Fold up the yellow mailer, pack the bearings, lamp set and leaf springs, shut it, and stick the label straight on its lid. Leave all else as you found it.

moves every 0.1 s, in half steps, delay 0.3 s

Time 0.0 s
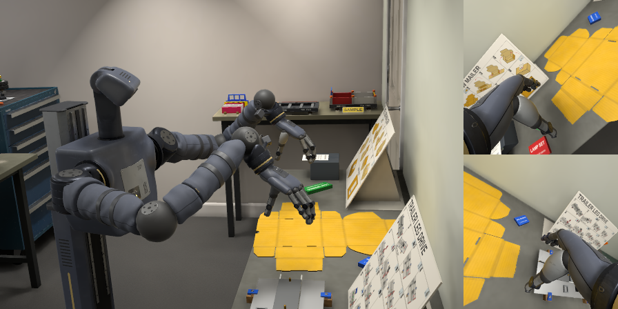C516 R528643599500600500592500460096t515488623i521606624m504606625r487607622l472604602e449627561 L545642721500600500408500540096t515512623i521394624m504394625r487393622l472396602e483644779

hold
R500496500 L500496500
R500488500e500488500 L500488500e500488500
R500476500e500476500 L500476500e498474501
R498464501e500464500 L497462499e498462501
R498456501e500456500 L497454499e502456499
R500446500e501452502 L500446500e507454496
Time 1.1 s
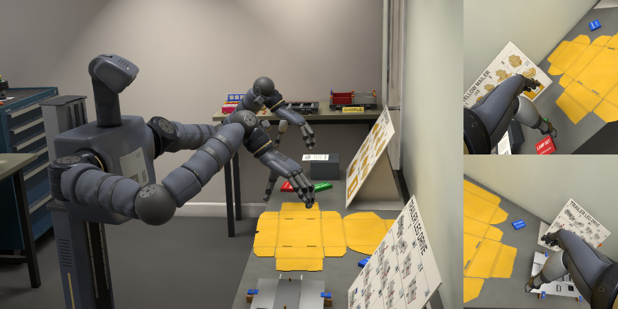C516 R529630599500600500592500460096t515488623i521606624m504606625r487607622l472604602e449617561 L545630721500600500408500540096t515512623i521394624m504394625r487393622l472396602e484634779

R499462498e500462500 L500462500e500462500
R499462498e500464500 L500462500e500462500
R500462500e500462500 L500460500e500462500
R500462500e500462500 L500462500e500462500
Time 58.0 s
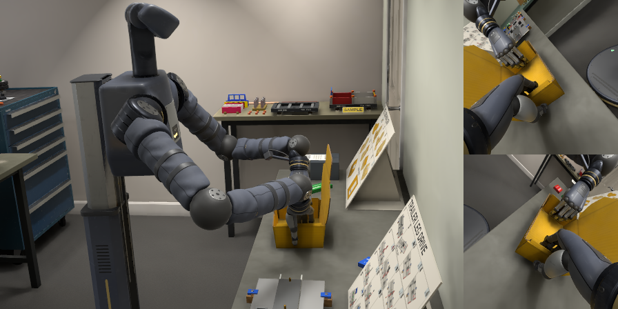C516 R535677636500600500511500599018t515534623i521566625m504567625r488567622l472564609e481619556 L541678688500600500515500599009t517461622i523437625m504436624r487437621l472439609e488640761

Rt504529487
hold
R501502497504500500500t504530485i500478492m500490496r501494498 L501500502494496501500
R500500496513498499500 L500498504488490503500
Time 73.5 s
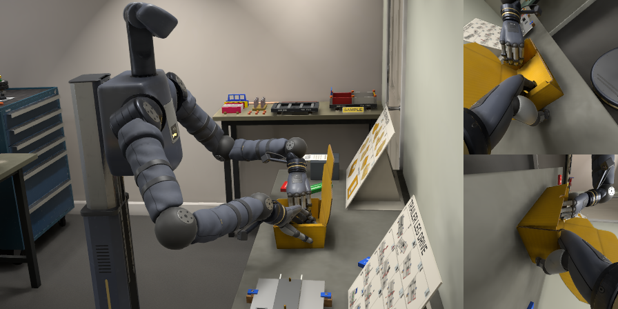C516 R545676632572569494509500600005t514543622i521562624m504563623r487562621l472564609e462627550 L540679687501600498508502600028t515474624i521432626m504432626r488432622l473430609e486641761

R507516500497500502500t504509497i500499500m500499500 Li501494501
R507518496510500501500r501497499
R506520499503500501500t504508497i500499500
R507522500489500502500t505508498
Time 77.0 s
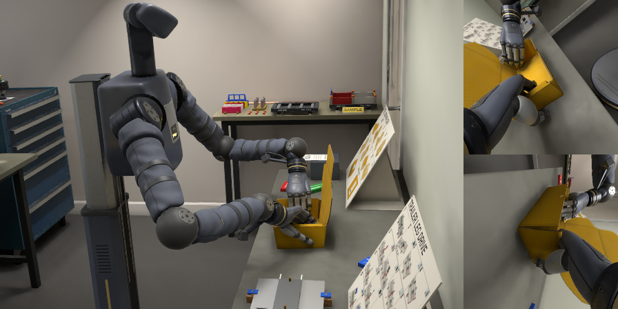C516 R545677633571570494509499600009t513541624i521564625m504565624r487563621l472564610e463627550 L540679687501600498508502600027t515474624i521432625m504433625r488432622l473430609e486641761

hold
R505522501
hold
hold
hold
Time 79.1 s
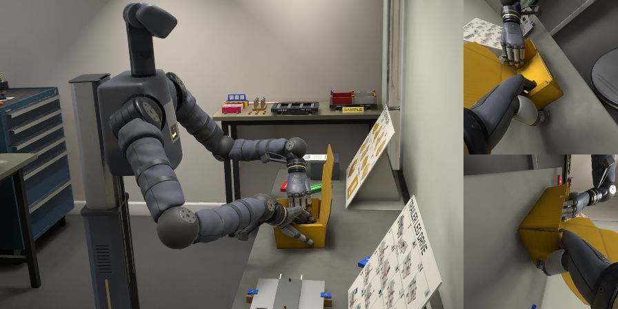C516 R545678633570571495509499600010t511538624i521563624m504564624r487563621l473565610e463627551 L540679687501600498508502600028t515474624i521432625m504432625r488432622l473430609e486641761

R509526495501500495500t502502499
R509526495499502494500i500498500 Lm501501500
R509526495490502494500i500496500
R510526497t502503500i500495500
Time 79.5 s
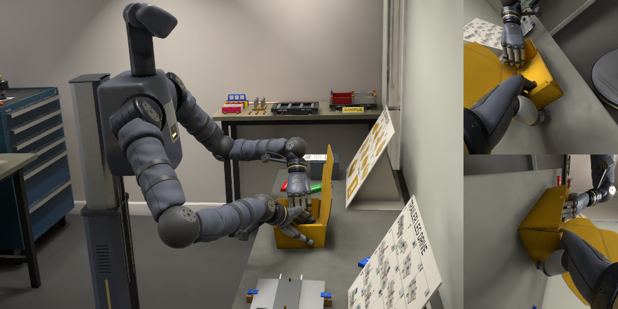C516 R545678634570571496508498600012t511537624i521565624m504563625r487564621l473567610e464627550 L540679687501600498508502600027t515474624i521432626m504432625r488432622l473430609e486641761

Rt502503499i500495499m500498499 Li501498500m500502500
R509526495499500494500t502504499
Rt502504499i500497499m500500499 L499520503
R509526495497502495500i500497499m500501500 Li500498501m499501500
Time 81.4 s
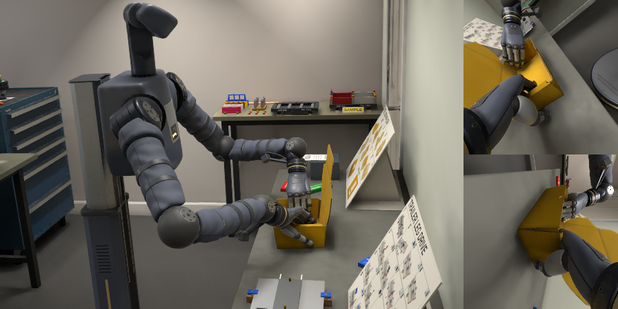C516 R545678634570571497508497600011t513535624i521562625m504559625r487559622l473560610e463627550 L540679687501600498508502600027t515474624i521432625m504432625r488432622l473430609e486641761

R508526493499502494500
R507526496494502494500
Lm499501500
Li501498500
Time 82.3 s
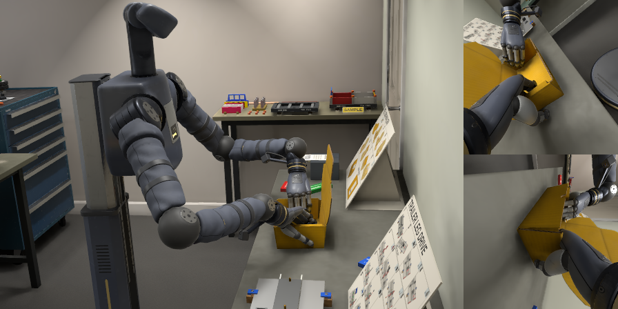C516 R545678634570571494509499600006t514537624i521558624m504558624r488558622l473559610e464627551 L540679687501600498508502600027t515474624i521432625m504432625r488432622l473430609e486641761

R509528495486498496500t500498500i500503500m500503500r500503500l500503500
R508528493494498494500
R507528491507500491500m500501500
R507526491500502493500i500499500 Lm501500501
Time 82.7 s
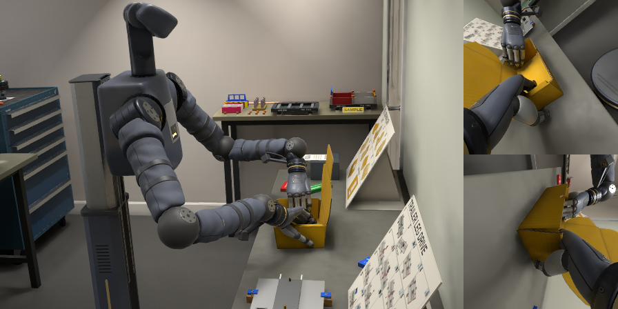C516 R545678634570571495509499600008t513535624i521558624m504559624r488558622l473560610e463627551 L540679687501600498508502600028t515474624i521432625m504432625r488432622l473430609e486641761

R508528493487500494500i500497500
R508526493490500494500t501501499 Li500499501
R507526491499500494500 Lm500501500
hold
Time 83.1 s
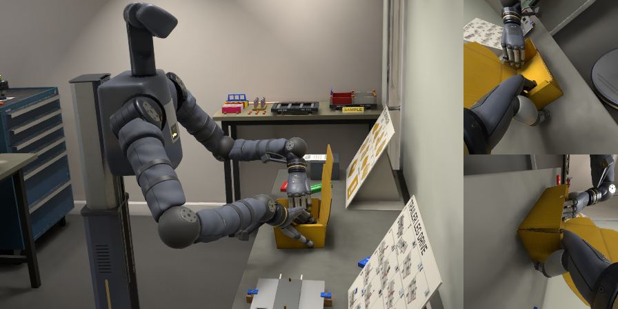C516 R545678634570572495509499600012t513534624i521560624m504561624r488561622l473562610e464627551 L540679687501600498508502600028t515474624i521431625m504432625r488432622l473430609e486641761

Li500499501
Rt500501500
hold
R507526491498500492500t502502501i500503501m500498501r500495500l500495500
R507526491502500492500t502503501m500497501r500494500l500494500
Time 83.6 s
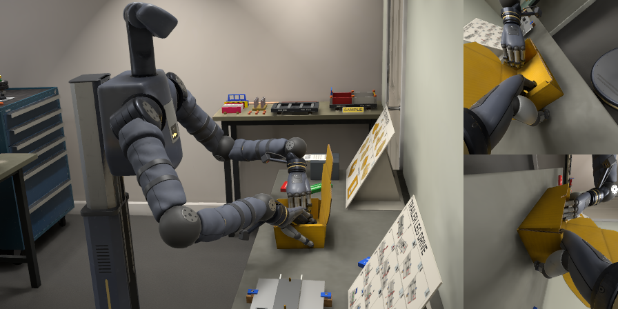C516 R545678634569572495508500600011t513534624i521558624m504561624r488561622l473562610e464627551 L540679687501600498508502600027t515474624i521432626m504432625r488432622l473430609e486641761

R506526490503500494500t501499501i500503501m500496501r500494499l500494500
R507528491494500494500m500495500r500496499l500495499
R508528493487500494500m500495500r500499499l500499499
R507526491496500493500m500494500
R506526490507500491500t501506498i500498499m500499499r500499499
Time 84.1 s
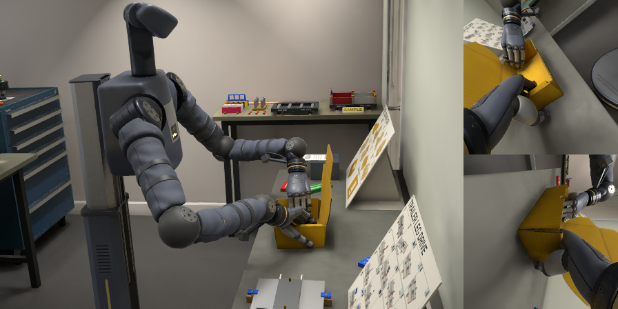C516 R545678634570572496508497600011t514534625i521561625m504558625r487556622l472556610e464627551 L540679687501600498508502600027t515474624i521432626m504432626r488432622l473430609e486641761

R506526490502502492500t501512497i500496499m501498498
R507526489494502494500t502517495i500493498m501497497
hold
R507526491496500493500t502515495
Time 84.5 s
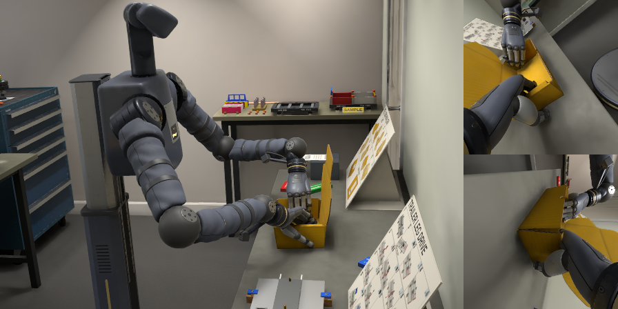C516 R545678634570571497508497600009t514534625i521560625m504555626r487556622l472556609e464627551 L540679687501600498508502600027t515474624i521432626m504432626r488432622l473430609e486641761

Rt502515495 Lm499500500
Rm500495498
R505524493
R503518494
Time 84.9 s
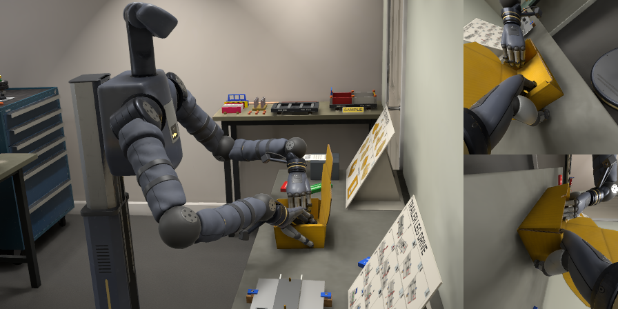C516 R545678634570572494509500600005t515536624i521557624m504556625r487557622l472556609e464627551 L540679687501600498508502600027t515474624i521432626m504432626r488432622l473430609e486641761

R501510495 Lm500500499
R501504497 Lm501500499
R499498498
hold
Li500498500m500500501
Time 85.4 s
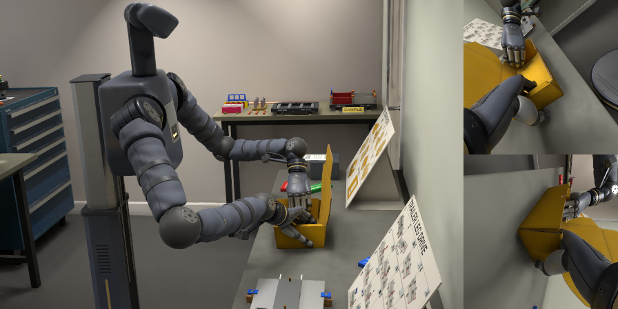C516 R545678634569572494509500600005t515537624i521557624m504557626r487557622l472557609e464627551 L540679687500600498508502600027t515474624i521433626m503432625r488432622l473430609e486641761

hold
hold
R503504498 L499512503
R505510497 L500506504
R506516494 L499498503503500498500i500499501m500501500
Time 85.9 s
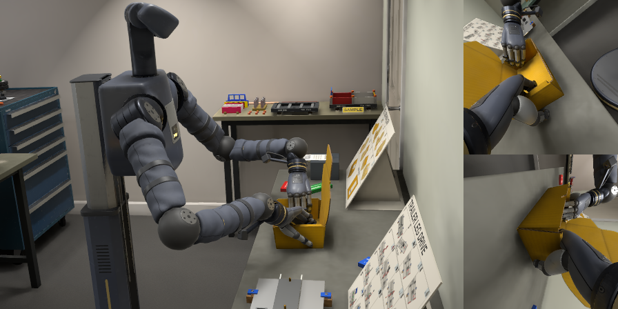C516 R544678634570571493509500600005t516537624i521557624m504557626r487557622l473557609e463628551 L540679687500600498509502600028t515474624i521432625m504432625r488432622l473430609e486641761

R506518494t500514495i499496499 L499492503502500496500
R508520493 L504490500500500488500
L509492499499500482500i500501500
R506518494 L512496500498500473500
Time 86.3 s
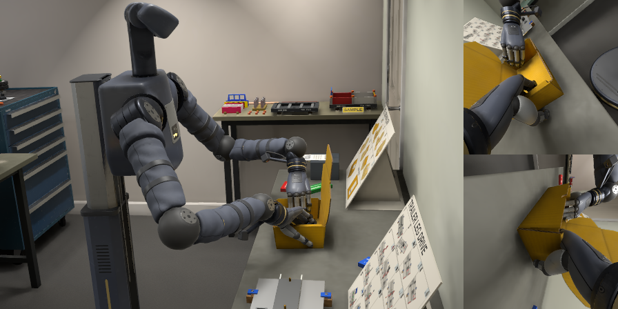C516 R545678634570571494509500600005t515537624i521557624m504556626r487557622l473556609e463628551 L540679687501600499509501600029t515474624i521431626m504431626r487431622l473430609e486641761

R506518494 L514498501496498465500i500502499m500502499
L514500501496500461500
L514500501496500461500m500502499
L514500501497500463500m500502500
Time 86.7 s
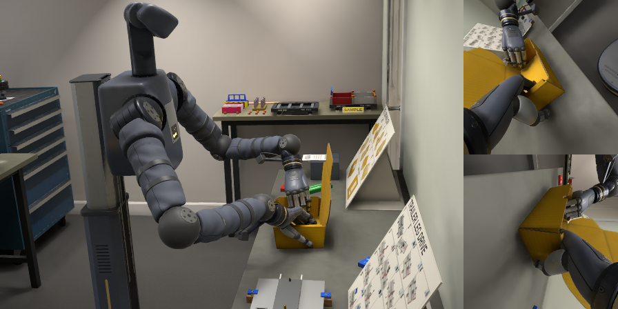C516 R545678633570571495508499600005t515537624i521557624m504556626r487556622l473556609e463627551 L542677687517599499509500600028t515474624i521431626m504431626r487432622l473430609e483641764

L514502501497500463500i499501500
L513502499496500461500e457514509
L514502501496500461500i499502500
L514504501497500463500
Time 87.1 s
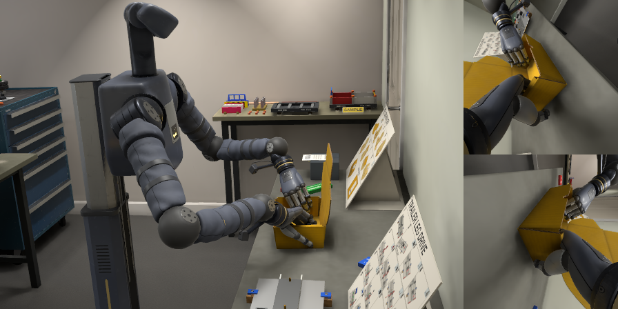C516 R545678633570571495508499600005t515537624i521557624m504556626r487556622l473556609e463627551 L545676687544590496509500600028t515474624i521432625m504432625r488432622l473430609e476642768

L514504501497498467500
L512504500498498480500
L506502499500500493500i500502500m499502499
hold
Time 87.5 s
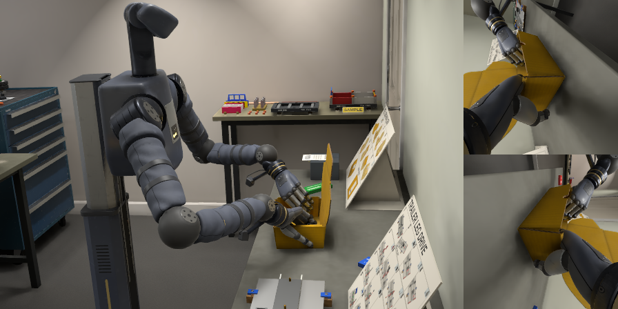C516 R545678634570571495508499600005t515537624i521557624m504556626r487556622l473556609e464627551 L548675687568573494509500600027t515474624i521432626m504432626r488432622l473430609e467645770

hold
L504504500t500496500m500501500r500505500l500504500
L504506500t500495500m501500500r500506500l500505500
Lt500495500r500506500l500505500
L503506501t500496500r500500499l500505500
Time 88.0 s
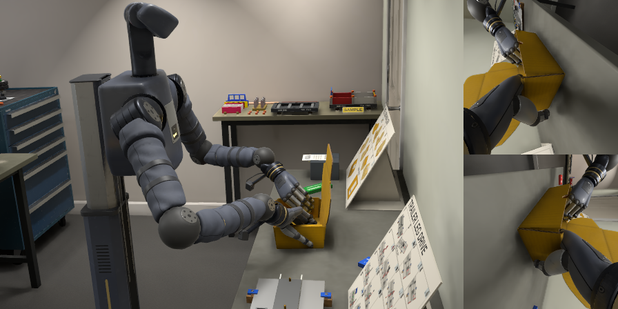C516 R545678634570572494509500600005t515537624i520557624m504556626r487556622l473556609e464627551 L549675687572569494508500600027t515474624i521432626m503433625r488432622l473430609e464646770

L503506501t500496500r500500499l500505500
Lt500496500l500504500
L504506500t500496500l500499500
Lt500496500
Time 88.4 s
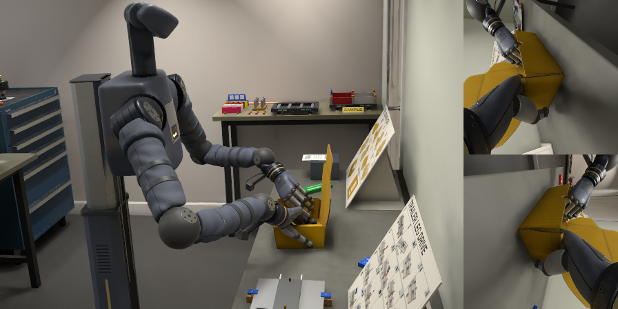C516 R545678634570572494509500600005t515536624i520557624m504556626r487556622l472556609e463627551 L549676687572569494509500600022t515469624i521433626m504433625r487435622l473436609e464646770

L503506501t499496500l500499500
L503508501t499496500
L504510500t500496500
L503512498t500496500
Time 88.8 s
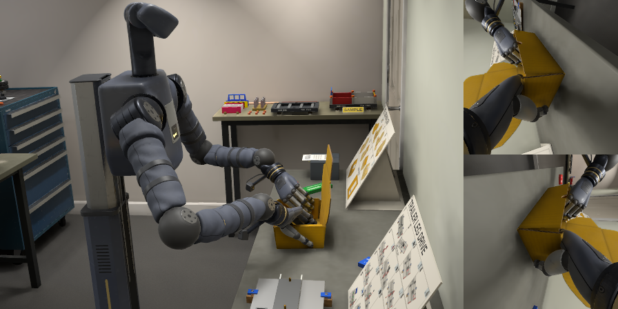C516 R545678634570572494509500600005t515536624i520556624m504556626r487556622l472556609e463628551 L549676687572569494509500600017t516464624i521432626m504433625r487434622l473436609e464646770

Lt500496500
L503510501t501495498i500505499m500502500
Lt502485493i500510497m500504498r500502499l500501500
Lt503477488i500515496m500507498r501504499l500502500
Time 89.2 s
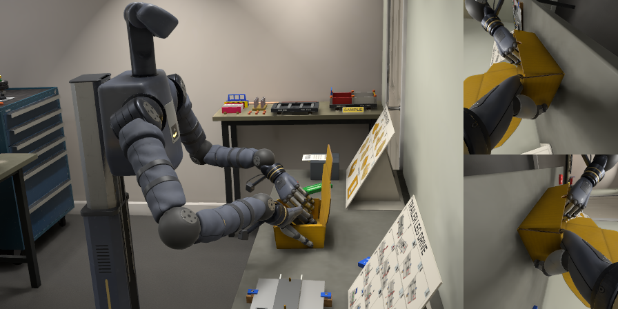C516 R545678634570572494509500600005t515536624i520556624m504556626r487556622l472556609e464628551 L549676687572569494508500600012t515460625i521433626m504433625r487434622l472436609e464646770

Lt503476488i500513496m500506498
Rt502516494 Lt503479490l500503499
Rt502517494i500496498 L503514498t502482492i499510497m500503499
L503520498t502484492i499508497l500502500
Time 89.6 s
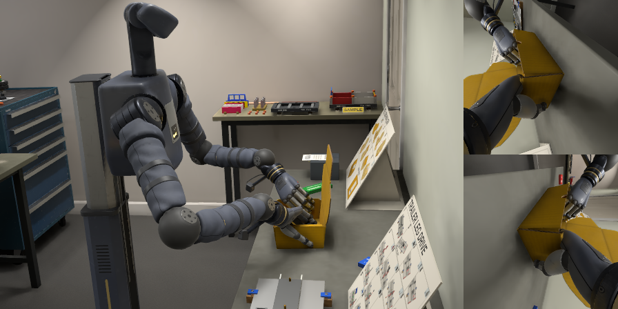C516 R545678634570572494509500600005t515536624i520556624m504556626r487556622l472556609e464628551 L549677687571570494508500600005t515456623i521437625m504436624r487436621l472436609e464646770

R507522491 L505524497t502484493i500507498m500502499r500501500
R507524491t502514495 L506528499t502488495i500505499m500501500l501501500
R508524490503498494500t501505498i500499499m500498499r500499500 L507528500497502499500t501495499i500502500
R507524489505498493500t500499500i500501500m500501500r500501500l500501500 L507528500496502500500t501500500i500499500m500499500r500499500l500499499
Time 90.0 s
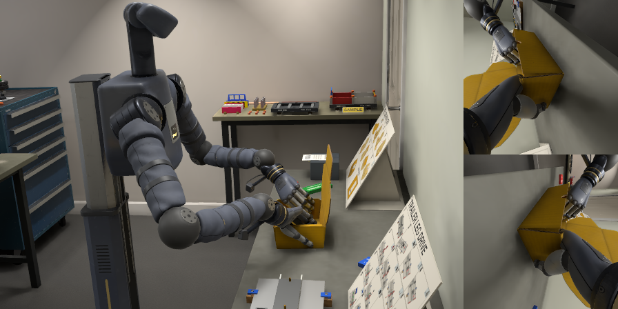C516 R545678634570571493509500600005t515537624i521556624m504556626r487557622l472556609e464628551 L549677687572570495508500600004t515457623i520438625m504437624r488437621l472437609e464646770

R508524490498498492500t500498500i500503500m500502500r500502500l500502500 L506528499502502499500t501501500i500497500m500498500r500498500l500498500
R509524492488498491500t500498500i500504501m500504500r500504500l500503500 L508528498510502497500
R508522490496498489500t500497500i500504501m500504500r500504500l500504500 L506526499505502497500i500499500l500499500
R507522489506498487500i500501500 L506524503494502497500i500501500m500501500r500502500
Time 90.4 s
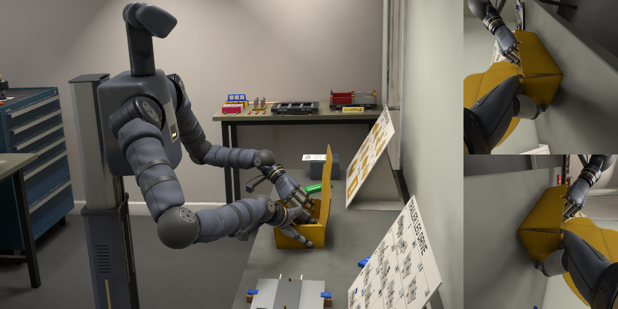C516 R545678634570571495509498600008t515534625i521557624m504557626r487557622l472557609e463628551 L549677687571570493508502600007t514459624i521437625m504436624r488436621l472437609e464646770

R508522490501498490500i500499500m500503500r500503500l500504500 L505524501498502497500i500503500m500504500r500504500
R507524491490500494500t500505500i500499501m500496500r500496500l500497500 L504524500510500497500t501502500i500501500m500501501r500502500l500503500
R508524490496498493500t500506500i500499501m500494500r500495500l500496500 L505524501505502497500i500503500m500503501r500504500l500504500
R507524489507498491500t500506500i500497501 L506524503494502497500t501503501i500503501m500503501r500504500l500504500
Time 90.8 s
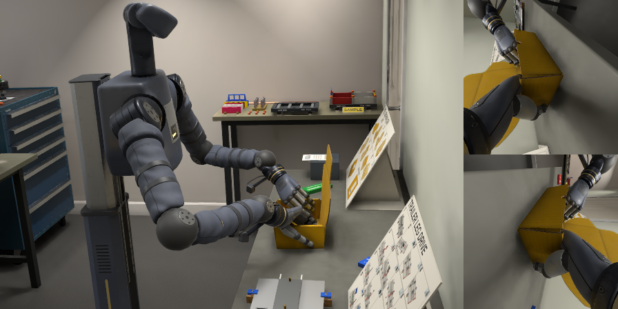C516 R545678634572569495509498600014t515532625i521560624m504561626r487561622l473561609e463628551 L549678687571570492508503600010t514460624i521436625m504435624r488436621l472435609e465646770

R506524490500500493500t500501499i500495500m500494499r500494500l500495500 L506524503497500495500m500504500r500504500l500504500
R507524491490500494500i500495500m500498499r500494500 L505524501509500495500t500502500i500505500m500505500r500499500l501500500
R507524491496498493500i500494500r500497500l500496500 L506524503504502495500t500501500m500500499l500499500
R506524487507498491500t501504499i500499499m500498499r501498499l500496500 L507522505494500497500t500494498i500505498m500502499r500501499l500501500
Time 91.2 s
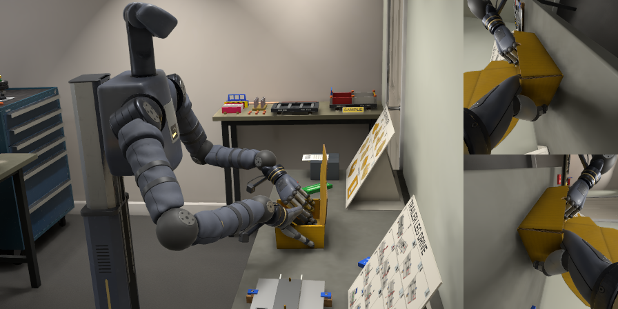C516 R545678634572569495509498600009t515534625i521559626m504557626r487557622l473558609e462628551 L549678686570571492508503600009t515463624i521439626m504439626r488439622l472439609e465646770

R506524487t501511498i500496498m500497499r501497499l500499500 L507522508497498495500t501487496i500507497m500503498l500501500
R506524487496500493500t502517495i500494497m500495498l500499500 L507522505506500494500t502483494i500509496m500505498
Rt502520494i499492497m500495498r500496498l501498499
R507524489496498493500t502519493m501494498
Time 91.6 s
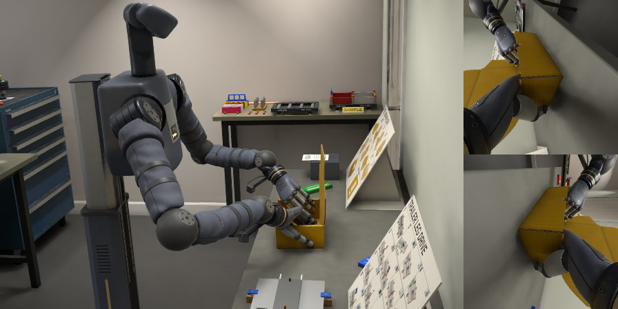C516 R545678634572569496509497600007t515533625i521555626m504555625r487555622l472554610e462629551 L549678686570571492508503600007t515462624i521441626m504439625r488439621l472439609e465645770

Ri499492497 L507522505501500495500
hold
Rt502515495i500493498m500496498r501497499l500499500 Lt501489496i499508498m500504499
R506524487500500493500t500506498i500497499m500498499r500499500 L506522506500500496500t500496498i500503499m500501499r500501500
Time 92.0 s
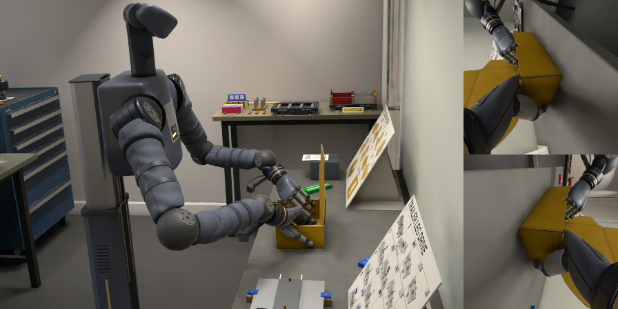C516 R545678634572569494509500600005t515535625i520554625m504554626r487554622l472554609e463629551 L549678686570571494508501600005t515460623i521441625m504440625r488439621l472439609e466646770

R506524487503500494500t500499500i500501500m500501500r500501500l500501500 L506522506497500495500t500501500i500499500m500499500r500499500l500499500
R507524489499500494500t500498500i500502500m500502500r500502500l500502500 L506522503501500495500t500502500i500498500m500498500r500498500l500498500
R506522490493500492500t500497500i500504500m500503500r500503500l500502500 L505522501507502496500t500503500i500497500m500497500r500496500l500497500
R503512494494498494500t500496500i499504500m500504500r500504500l500502500 L502510499t500504500i500496500m500496500r500496500l500496500
R500498496500498496500t500490500i500512500m500513500r501508499l500515500 L499496498500502496500t500514501i500489500m500489500r500489500l500490500e487506498
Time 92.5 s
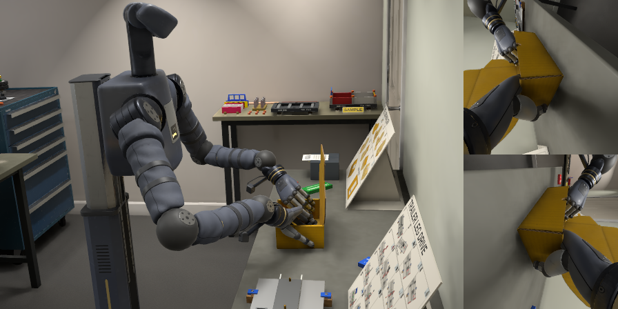C516 R545678634572569495509498600006t515534625i521555625m504555626r487555622l472554610e463629551 L549678686570571493508502600007t515461623i521440625m504439625r488438621l472439609e465646770

R496484498504498502500t500485500i500518500m500519500r500518499l500520500 L496484498498500501500t500518501i500487500m500487500r500489500l500488500e493504500
R492472498504498514500t500488500l500515500 L492474498501500509500t500516501m500490500r500491500l500488500
R489464502503500524500r500511500l500510499 L490464499502500520500t500509500
R489462502504500530500r500505500l500505499 L490462499503500528500t500504500r500498500
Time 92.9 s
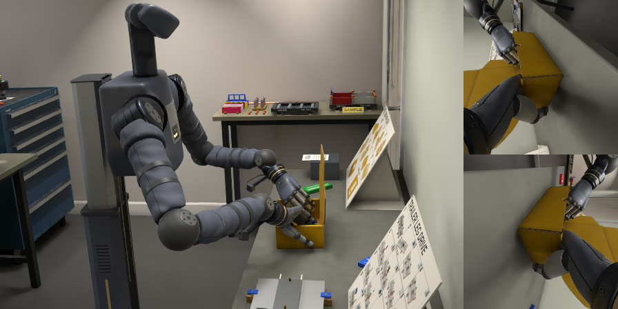C516 R545677634571570493509501600022t515527625i520564625m504564626r487562622l472564610e463629551 L549677687570572494508500600024t515470624i521432626m504431625r488430622l473431609e465646769

R489462502503500533500 L491462501503500533500
R491460501504500535500 L489462502502500536500
R488464503503500537500 L488464500503500537500
R488468503504500539500 L487468501503500537500
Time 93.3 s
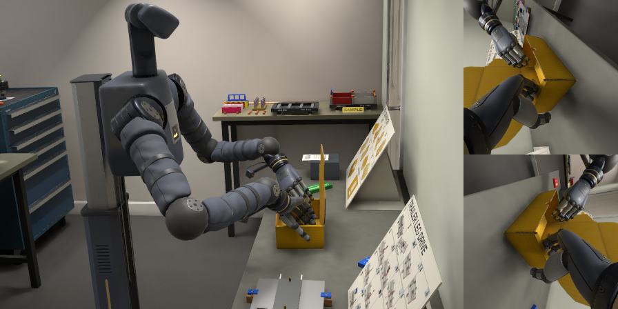C516 R542670633557582495509500600044t514517625i521576625m504577626r487576621l472578609e468621548 L547670686557582496508500600043t515482624i521424625m504424625r488424622l473422609e470644769

R489474502504500539500 L488474500503500537500
R491480501503500537500 L491478501503500537500
R493486500504500535500 L494484501503500537500
R494488501503500533500 L496490500503500533500
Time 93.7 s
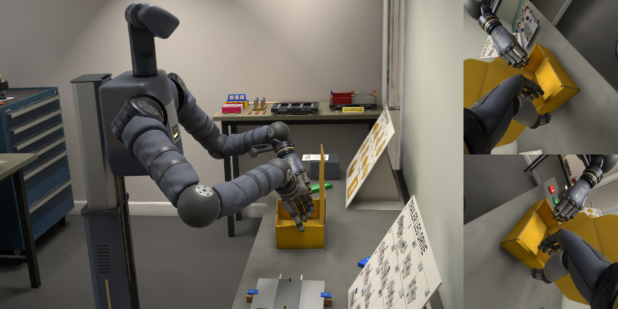C516 R539663634532595497509500600045t514517625i521576625m504577626r487577621l472579609e475614548 L543663687533594497508500600044t515482624i521424625m504423625r488423621l473422609e481640767

R497492502503500528500 L497494499502500527500
R498494501503500521500 L498496501503500521500
R500498500502500511500 L498496501503500512500
L497498499500500504500
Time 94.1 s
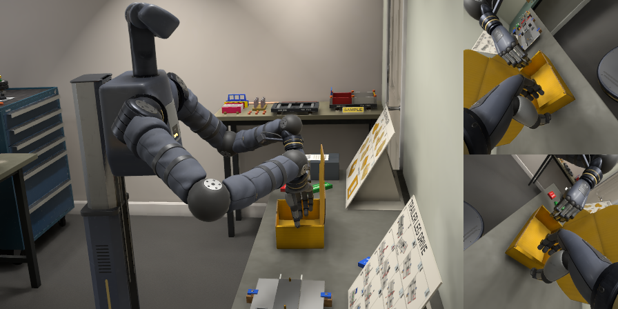C516 R536660634507600499508500600045t514517625i521576625m504577626r487577621l472579609e481612551 L541660687508600499508500600044t515482624i521424625m504423625r488423621l473422609e489637763

L500500500
R498500501
hold
hold
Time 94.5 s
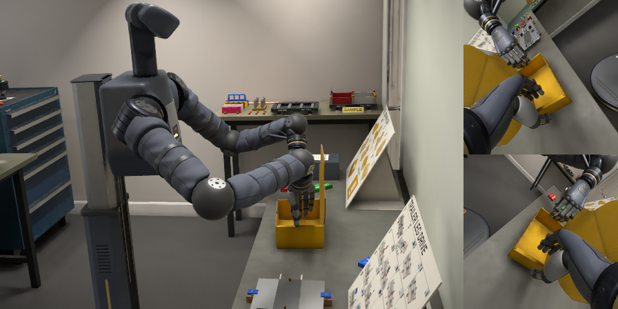C516 R536659634500600500508500600045t514517625i521576625m504577626r487577621l472579609e483612553 L540659687500600500508500600044t515482624i521424625m504423625r488423621l473422609e492636762

R502504476t501502500i500499500m500499500r500499500l500499500 L508504521500502500500t500499500i500501500m500501500r500501500l500501500
R502508457500502500500 L516506539
R503512466 L512512532
R502518487 L504520511
R501522497 L501522502
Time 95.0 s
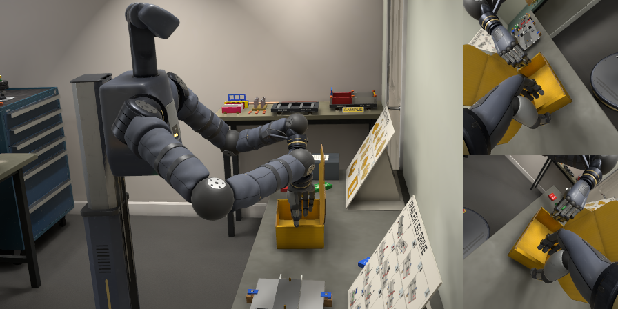C516 R536660633501600500508500600044t515517625i521576625m504577626r487577621l472579609e482612552 L541660688500600500509500600043t515482624i521424625m504424625r488423621l473422609e492636762

R499522498 L500522500
R499524498i501501500e500500500 L499524503m500499501
R500528496 L500528504
R500530496 L500532504i500499500
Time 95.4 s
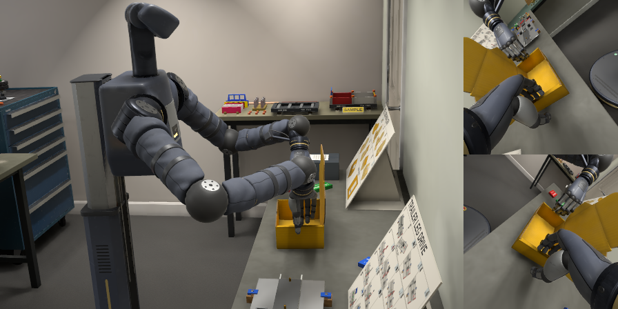C516 R537662628501600501509499600041t515519625i520575625m504575625r487576621l473578609e479612550 L543662692500600499509501600041t515482624i521425625m504425624r488424622l473422609e490636764

R499530494496500505500 L500534504m501498503
R500530493 Li500498501m501497503
Ri500502501m500503504 L501532506m501497504
Li499497501m501496504
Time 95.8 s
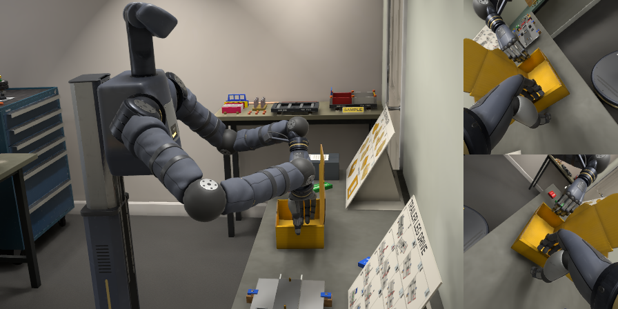C516 R537663629502600502509498600041t515519625i521574625m504574623r487576621l473578609e479612550 L543663692501600497509503600040t515482624i521426625m504426623r488424622l473422609e489636764

hold
Rm499503504 Lm501496505
Rm499504504
R500522493 L501524506i500497501m500495505
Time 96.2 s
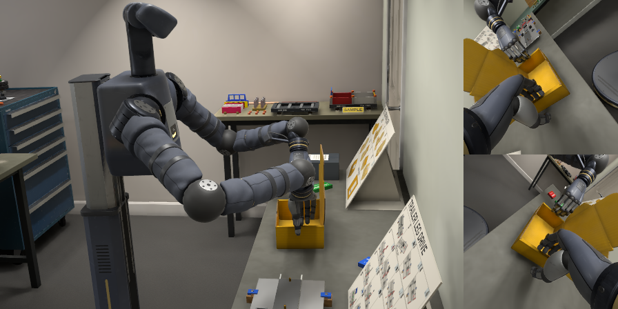C516 R537663629502600503509497600041t515519625i521575625m504574624r487576621l473578609e479612550 L543663692502600496509503600041t515482625i521426625m504426623r488424622l473422609e489636764

R500504493 L501508506
R499490482494504506500t500494500i501507500m500510504r500505500l500506500 L503492517t500506500i500493500m500488504r500494500l500494500
R495490445495512503500t500488500i501515500m500518502r500512500l500512500 L512482551506498503500t500511500i500491499m500482502r500489500l500489500
R499498408497524502500i500511500m500516500 L519480588504492500500m500484500
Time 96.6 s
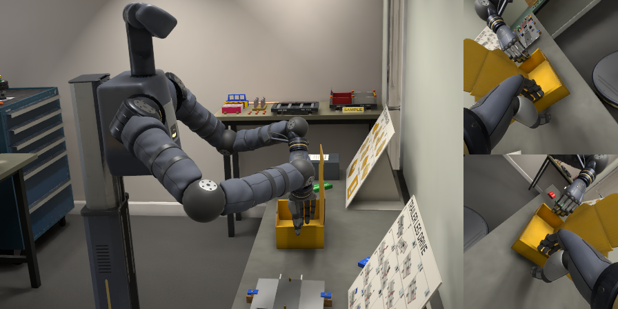C516 R537663628502600503509497600041t515519625i521575626m504575624r487576621l473578609e479612550 L543663692502600497509503600042t515482625i521424626m504426624r488424622l473422609e489636764

R518514392498538501500i499505499m500511498 L524490611502486499500m500496498
R548526400500550500500m500503498 L530506619501480502500m500504498
R589532427498562501500 L544520618501470502500m500506498
R621532457497566502500m499495499e543510526 L555526614500460500500m500504499
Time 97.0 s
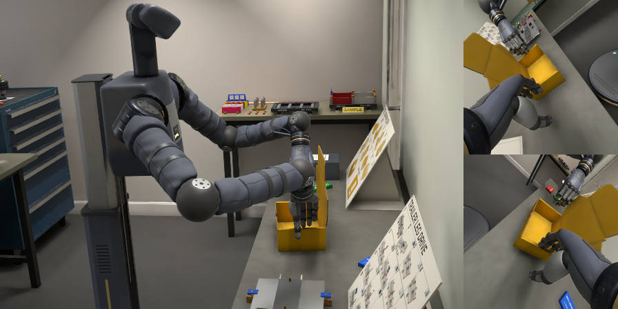C516 R537662617500600500518500598066t515509625i522588626m504593628r487586622l472589609e473609545 L545660703500600500507500600063t515490625i521415625m504409628r488415622l473412609e488633770

R634518479498556501500m500493499e566510542 L560530613500454500500
R628508490499544498500m500492500 L557526608502452499500
R612504497499528498500 L550522593502454499500
R593504501499516498500m500497500 L542518575502462499500
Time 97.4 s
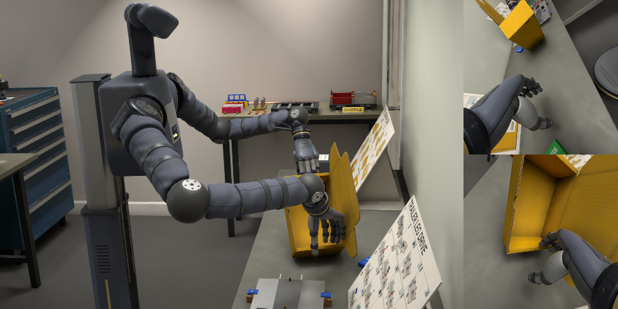C516 R553667601499600500557500582070t515506625i521587625m504596626r487588621l473590609e472609544 L553662728500600499485501599064t515493624i521414625m504413626r488413622l473411609e481629780

R569502503499508498500 L530516552502474499500
R546500503 L519510533502482499500
R523500503 L509504516
L500500504500498500500
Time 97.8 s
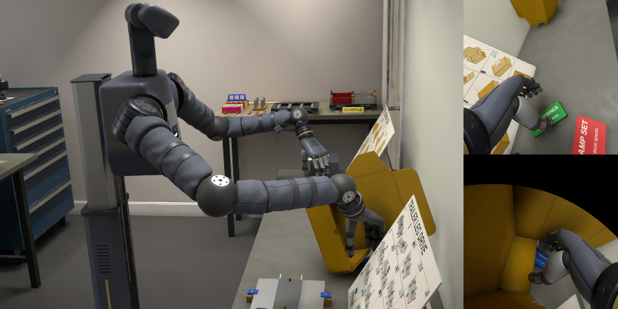C516 R577669600499600500574501567066t515506625i521587625m504588626r487588621l473590609e487611556 L564667749500600499454500589064t515493624i521414625m504414626r488413622l473411609e478627783

hold
hold
R500496493501498502500t500505500i500493501m500494500r500494500l500493500
R503490485506496506500t500511500i500487501m500488500r500488500l500487500
